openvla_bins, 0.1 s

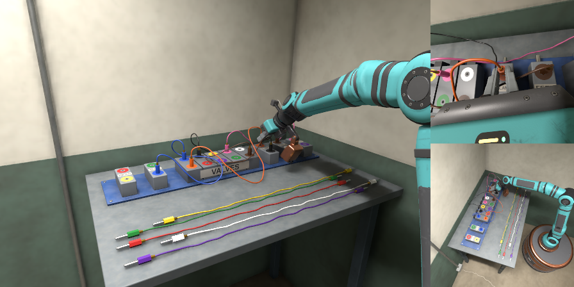R 194 -21 1180, -43 49 76, 80 -18 57, 14. Base. Camera 452, 0 -95 -32

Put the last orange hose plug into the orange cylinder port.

128 131 130 126 127 126 0 128 128 128
